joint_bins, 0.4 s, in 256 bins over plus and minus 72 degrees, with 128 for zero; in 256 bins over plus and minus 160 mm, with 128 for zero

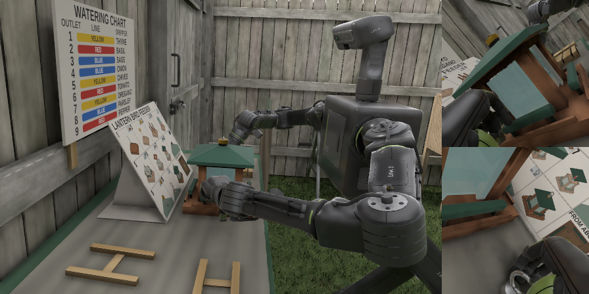R joints 54 67 -59 130 58 -64 35, 417 -204 847, 0 1 -100, 89 45 1, 36, tips 15 21 124, 21 72 125, 4 72 125, -12 73 122, -27 74 109. L joints 66 69 -81 114 142 -28 -72, 423 124 880, 16 -53 -83, -25 79 -55, 25, tips 16 -19 106, 16 -74 107, 6 -43 74, -10 -40 66, -21 -39 60. Torso joints 329. Base. Camera 415 971 1271, 1 -97 -26, -100 -2 4

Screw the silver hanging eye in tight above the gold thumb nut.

128 128 128 128 128 128 128 55 128 132 128 128 122 128 128 124 128 128 123 128 128 123 128 128 128 128 128 128 128 128 66 128 128 128 128 128 128 128 128 128 128 128 128 128 128 128 128 128 128 128
